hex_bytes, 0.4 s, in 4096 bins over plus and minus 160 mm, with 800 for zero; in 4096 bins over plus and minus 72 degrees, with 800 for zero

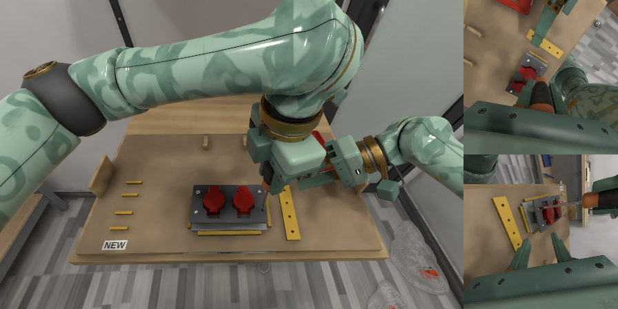R 144 380 250, -82 57 -1, -57 -82 -2, 42. L 66 296 197, -1 100 1, 33 2 -94, 30. Base. Head 0 50. Camera 499, 0 77 64, 100 0 0

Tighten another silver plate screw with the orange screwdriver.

8008008008008008009EC7F77FA7EE7F77F532CFFD800800800800800
